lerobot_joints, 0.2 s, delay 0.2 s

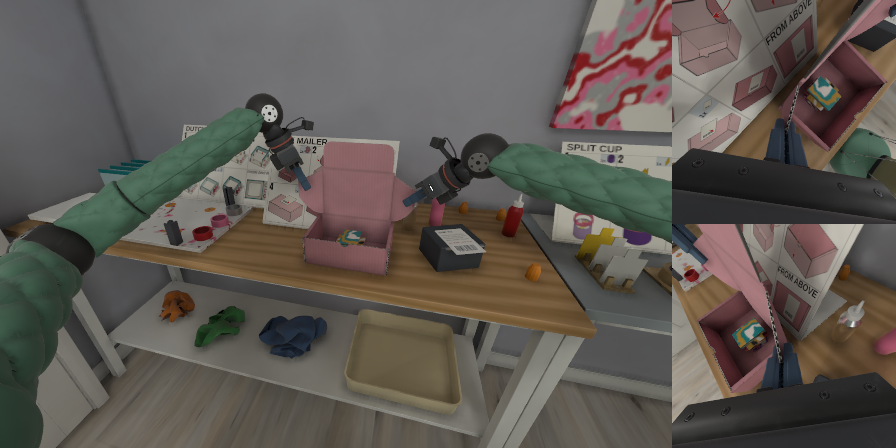R joints 92 40 -82 104 89 -52 7, 839 2 159, 37 63 -69, 86 -51 0, 2. L joints 78 51 -55 97 92 -91 -15, 843 284 176, 22 -37 -90, -86 -50 0, 2. Torso joints 481. Base. Camera 152 24 448, 85 21 -47, 24 -97 0
{"right_j1.pos": 92.4, "right_j2.pos": 39.9, "right_j3.pos": -82.3, "right_j4.pos": 104.5, "right_j5.pos": 88.6, "right_j6.pos": -51.7, "right_j7.pos": 6.7, "right_grip.pos": 2, "left_j1.pos": 78.0, "left_j2.pos": 50.5, "left_j3.pos": -55.0, "left_j4.pos": 97.3, "left_j5.pos": 91.7, "left_j6.pos": -91.3, "left_j7.pos": -15.0, "left_grip.pos": 2, "t1.pos": 480.7, "forward.pos": 0.0, "left.pos": 0.0, "turn_left.pos": 0.0}

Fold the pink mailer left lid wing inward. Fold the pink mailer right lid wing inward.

{"right_j1.pos": 95.0, "right_j2.pos": 38.5, "right_j3.pos": -85.2, "right_j4.pos": 110.1, "right_j5.pos": 69.9, "right_j6.pos": -56.3, "right_j7.pos": 36.9, "right_grip.pos": 0, "left_j1.pos": 78.4, "left_j2.pos": 51.2, "left_j3.pos": -56.1, "left_j4.pos": 102.5, "left_j5.pos": 84.7, "left_j6.pos": -90.6, "left_j7.pos": 5.8, "left_grip.pos": 0, "t1.pos": 480.7, "forward.pos": -0.1, "left.pos": 0.0, "turn_left.pos": 0.0}
